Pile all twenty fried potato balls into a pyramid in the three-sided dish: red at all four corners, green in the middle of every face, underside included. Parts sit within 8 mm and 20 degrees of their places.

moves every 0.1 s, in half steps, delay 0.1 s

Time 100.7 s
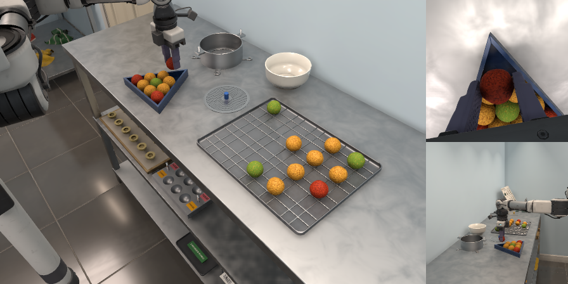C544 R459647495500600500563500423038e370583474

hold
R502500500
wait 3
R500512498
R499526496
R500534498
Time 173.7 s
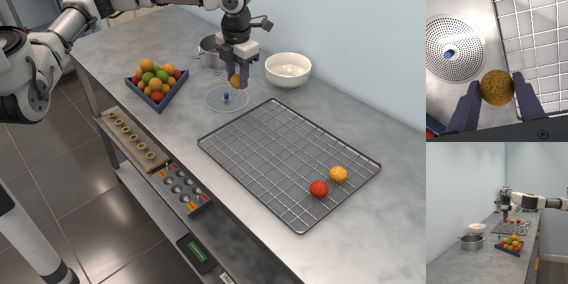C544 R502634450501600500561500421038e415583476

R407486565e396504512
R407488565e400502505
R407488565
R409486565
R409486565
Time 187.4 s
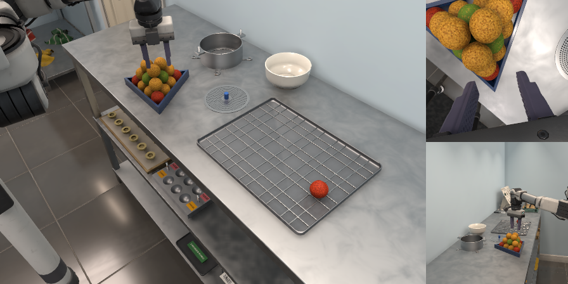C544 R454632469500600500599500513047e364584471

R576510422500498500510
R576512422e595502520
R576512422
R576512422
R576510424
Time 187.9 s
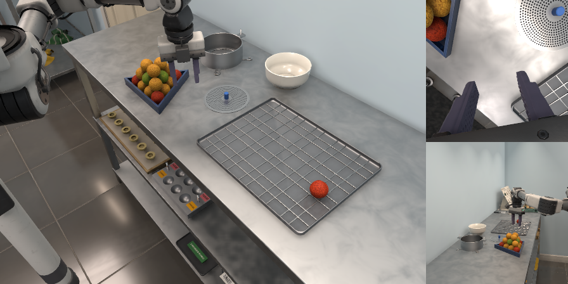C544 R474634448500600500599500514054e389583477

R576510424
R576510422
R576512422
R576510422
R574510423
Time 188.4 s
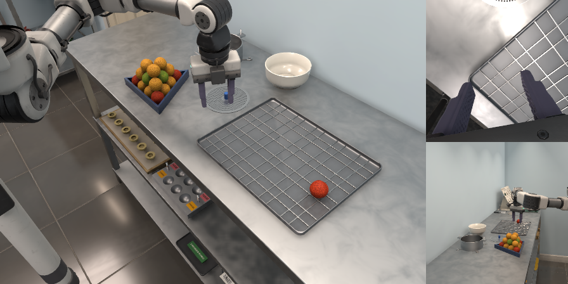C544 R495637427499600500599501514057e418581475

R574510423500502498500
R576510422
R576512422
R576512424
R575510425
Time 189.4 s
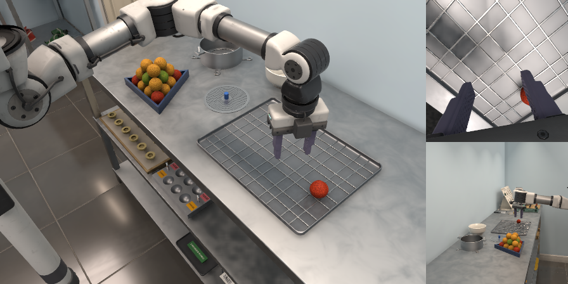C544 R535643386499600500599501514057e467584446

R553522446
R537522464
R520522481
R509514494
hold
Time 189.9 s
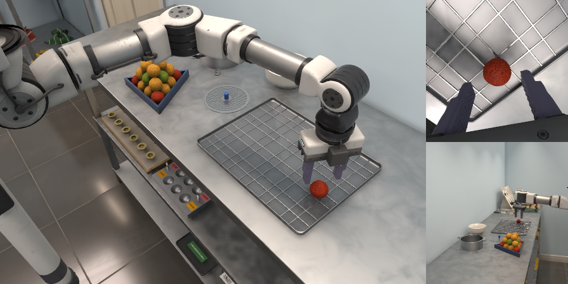C544 R547649373499600500599501514057e478588431

hold
hold
hold
R498512500
R498526499
R498536500
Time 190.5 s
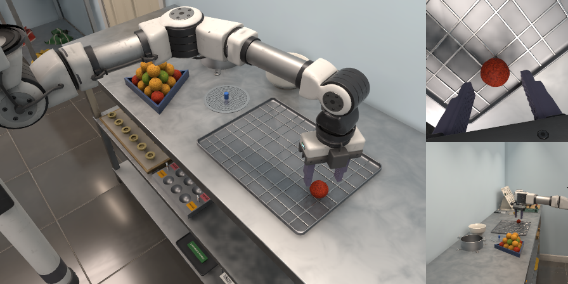C544 R547650373500600500599500514057e478588431

R500538500500500500483
R500534500
R500524500
R500512500
hold
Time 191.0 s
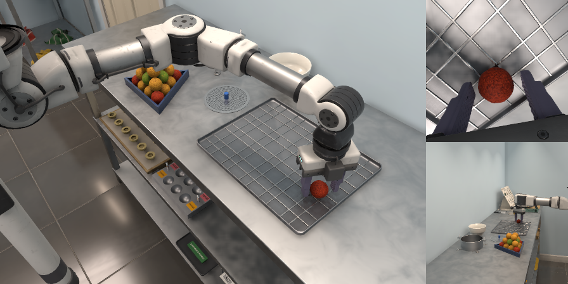C544 R547659373500600500599500514050e478593431

hold
R500500500500500500493
hold
hold
hold
hold
R500500500500500500507
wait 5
R500480500
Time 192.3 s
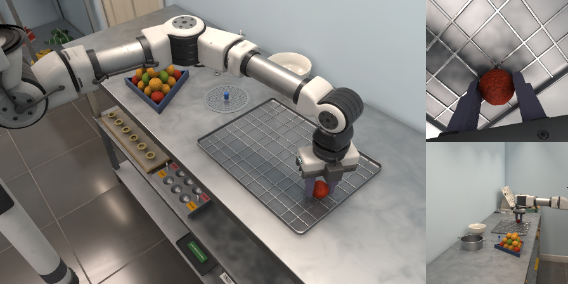C544 R547659373500600500599500514038e478593431

R497458503
R483436516
R469426532
R451434553
R435452571
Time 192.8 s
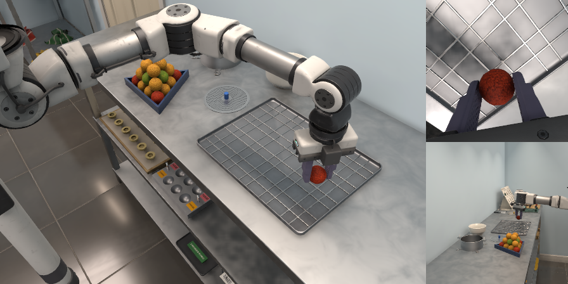C544 R544647377500600500599500514038e475586436

R426466579
R423476582
R423480582
R423482582
R423484584e411500565
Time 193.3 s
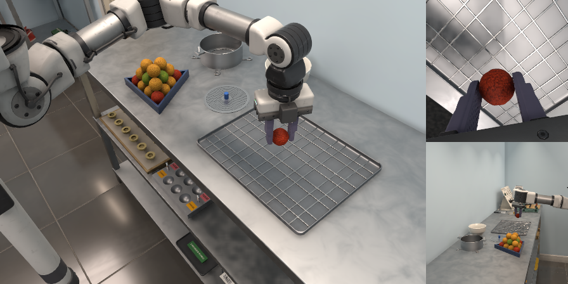C544 R525638397501600500599499514038e456580456

R423482584
R423482582
R423482582
R421482585
R421482585
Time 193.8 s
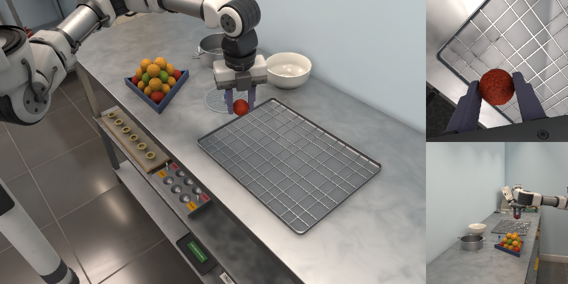C544 R502632421501600500599499513038e424579473

R423482582
R423482582
R423482582
R423480582
R423480582e399508497
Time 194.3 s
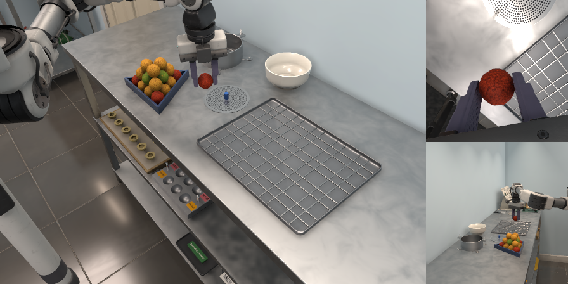C544 R482627444501600500599499513038e395579477

R423482582e403504490
R423482584e403476480
R423480584e408472475
R423482582e416490475
R424486580
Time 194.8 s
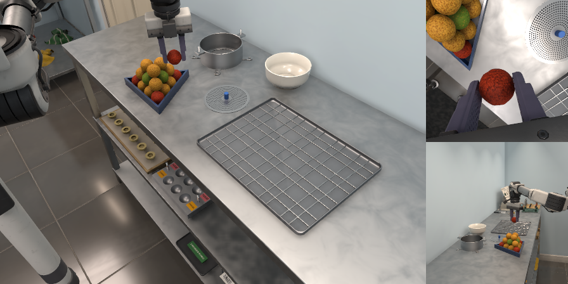C544 R461622466501600500599499513038e369577472

R431492574e436496474
R441498563e450478473
R459508543500500502500e466478479
R477514524
R491512513
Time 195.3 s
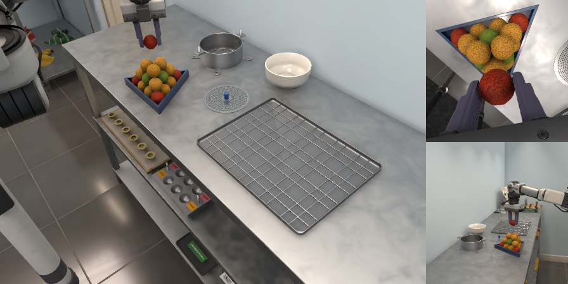C544 R446622482500600500599500513038e357575467

hold
hold
hold
R501514498
R501532496
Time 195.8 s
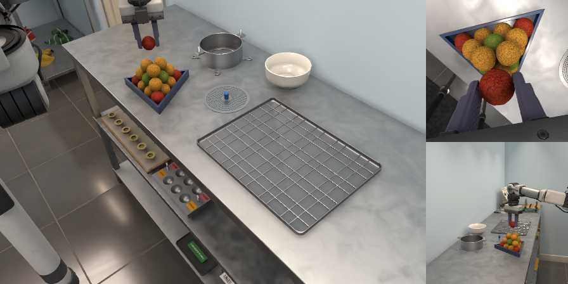C544 R446623483500600500599500513038e357575467

R500540498
R500540500
R500534500
R500526498500500500510
R500512498500500500509
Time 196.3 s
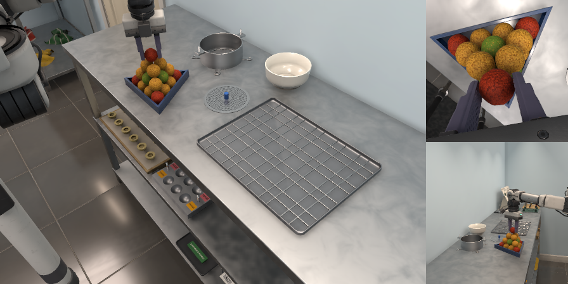C544 R446634482500600500599500513038e356580467

R500504500
hold
hold
hold
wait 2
R500482500
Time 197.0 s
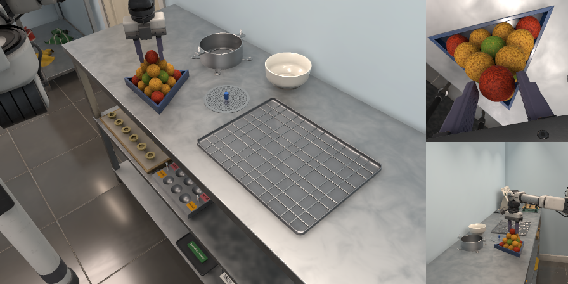C544 R446634482500600500599500513047e356580467

R501462498
R509440486
R522430470500500500533
R540444445
R552466424
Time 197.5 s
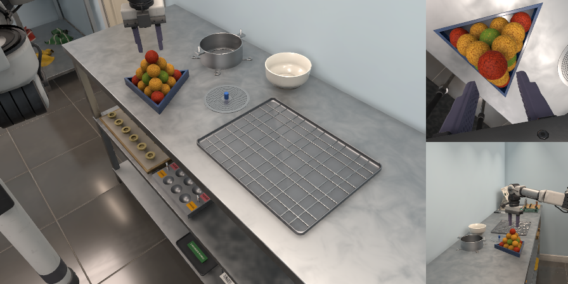C544 R449621478500600500599500514048e361572468

R560482414
R561490411
R561496411
R560496414
R554496423
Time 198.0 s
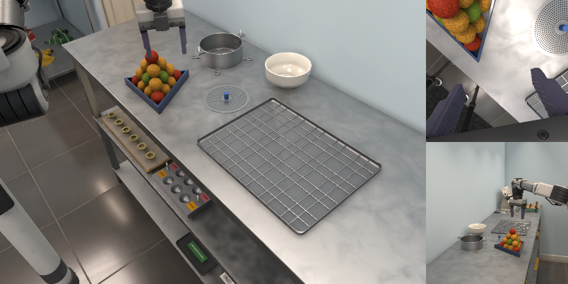C544 R465617455499600500599500513080e378566472

R546496434
R534498451
R521498468500500498500
R511498485
hold
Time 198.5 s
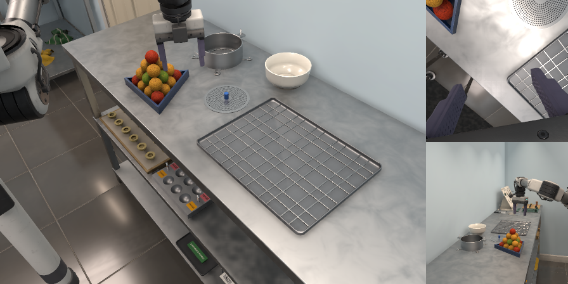C544 R474617441500600501599500514080e389563473

hold
hold
hold
hold
hold
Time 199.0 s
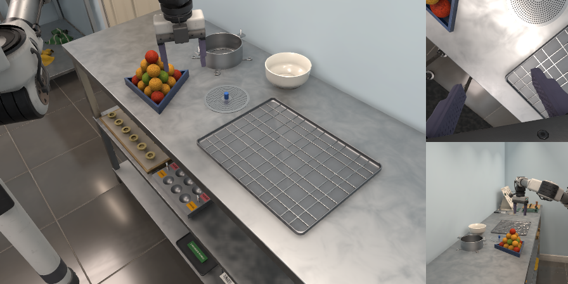C544 R474616441500600500599500514080e389563473

hold
hold
hold
hold
hold
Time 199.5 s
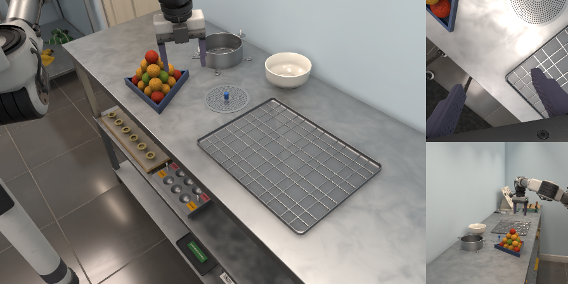C544 R474616441500600500599500514080e389563473

done
